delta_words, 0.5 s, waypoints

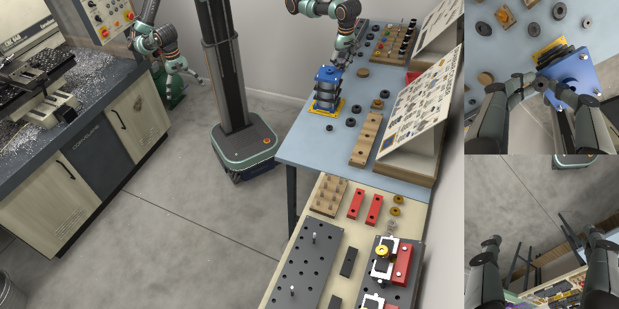R -315 769 1083, 7 99 -10, 91 -2 42, 126, tips 0 -75 146, 12 74 147, -12 74 147. L 350 816 1185, 0 100 0, -89 0 -45, 19, tips 0 18 145, 12 -17 146, -12 -17 146. Base. Camera 1866, -11 74 66, 99 15 0

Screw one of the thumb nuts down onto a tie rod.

R right 0 tipaway 0 L down 1 away 3 cw 62 close 15t500490497i500507498m500507498 B500500500
